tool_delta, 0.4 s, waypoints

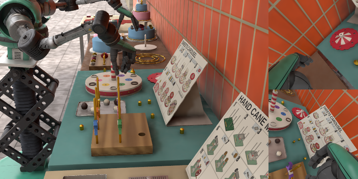R -49 369 1143, 0 100 1, 69 -1 72, 19, tips 13 22 124, 21 55 125, 6 56 126, -10 40 66, -21 39 60. L -46 364 1944, -1 100 1, -100 -1 9, 96, tips 15 12 123, 21 -106 124, 4 -106 125, -13 -107 122, -28 -104 102. Base. Camera 573, 0 37 93, 100 1 0

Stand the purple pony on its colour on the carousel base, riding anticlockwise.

R524499537500500500501t500499500i501500500m500500500r500501500l500500500 L500500500 B500500500
